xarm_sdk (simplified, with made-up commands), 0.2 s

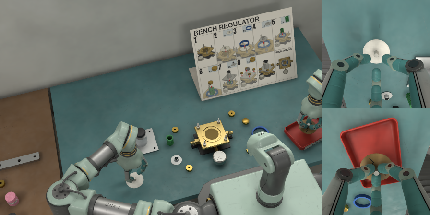R 406 -357 61, 0 0 -100, -87 50 0, 8, tips 0 -11 146, 11 6 147, -11 6 147. L 402 322 54, 0 0 -100, 86 50 0, 24, tips 0 20 147, 18 -10 147, -17 -10 147. Base. Camera -473 340 1523, 61 -10 -79, -26 -96 -7
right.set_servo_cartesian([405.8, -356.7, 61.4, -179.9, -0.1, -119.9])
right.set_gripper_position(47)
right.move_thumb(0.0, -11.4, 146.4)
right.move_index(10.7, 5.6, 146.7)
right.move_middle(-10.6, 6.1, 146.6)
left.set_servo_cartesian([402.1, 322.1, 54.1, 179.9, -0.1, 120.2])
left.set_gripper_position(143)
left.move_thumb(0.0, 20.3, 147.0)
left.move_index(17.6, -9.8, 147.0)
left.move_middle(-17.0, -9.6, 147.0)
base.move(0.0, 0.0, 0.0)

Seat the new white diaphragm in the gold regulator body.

right.set_servo_cartesian([405.3, -356.7, 54.1, -179.9, -0.1, -119.9])
right.set_gripper_position(0)
right.move_thumb(0.0, -6.9, 144.6)
right.move_index(3.7, 1.6, 143.7)
right.move_middle(-2.6, 2.6, 142.6)
left.set_servo_cartesian([402.0, 322.5, 45.9, 179.9, -0.1, 119.7])
left.set_gripper_position(141)
left.move_index(17.6, -9.7, 147.0)
left.move_middle(-16.8, -9.6, 147.0)
base.move(-0.1, 0.0, 0.0)
